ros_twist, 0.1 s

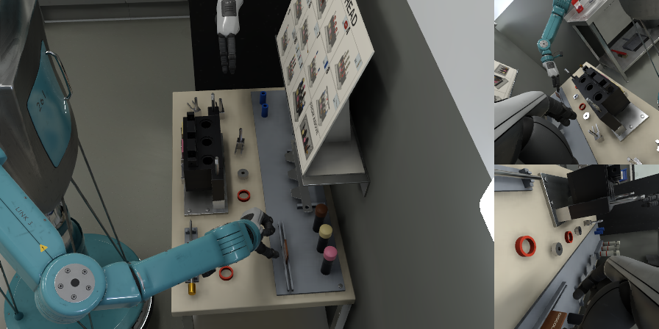R 575 -235 72, 58 -1 -81, 1 100 0, 30, tips 15 16 125, 15 78 125, 6 44 75. L 509 226 217, 0 0 -100, 0 100 0, 96, tips 15 12 123, 21 -106 124, 4 -106 125. Base. Camera 447 -846 1075, 7 64 -77, 100 -9 2

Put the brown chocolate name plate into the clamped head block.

right_twist: {linear: {x: 0.054, y: 0.000, z: -0.059}, angular: {x: 0.00, y: 0.00, z: 0.00}}
right_gripper: {position: 0.029}
right_thumb: {thumb_x: 0.000, thumb_y: 0.000, thumb_z: 0.000}
right_index: {index_x: 0.000, index_y: 0.000, index_z: 0.000}
right_middle: {middle_x: 0.000, middle_y: 0.000, middle_z: 0.000}
left_twist: {linear: {x: 0.000, y: 0.000, z: 0.000}, angular: {x: 0.00, y: 0.00, z: 0.00}}
left_gripper: {position: 0.096}
left_thumb: {thumb_x: 0.000, thumb_y: 0.000, thumb_z: 0.000}
left_index: {index_x: 0.000, index_y: 0.000, index_z: 0.000}
left_middle: {middle_x: 0.000, middle_y: 0.000, middle_z: 0.000}
cmd_vel: {linear: {x: 0.000, y: 0.000}, angular: {z: 0.00}}
